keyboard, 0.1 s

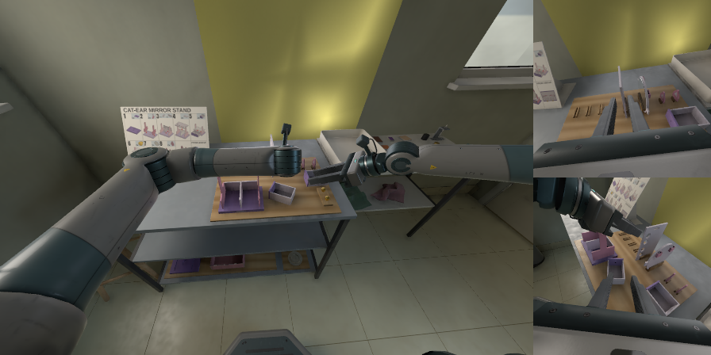R 173 431 477, -68 61 41, 52 1 85, 40. L 33 406 586, -7 51 86, 100 0 8, 26. Base. Head -3 42. Camera 589, 0 67 74, 100 0 0

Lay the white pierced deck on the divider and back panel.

R> r1 L> f4 w3
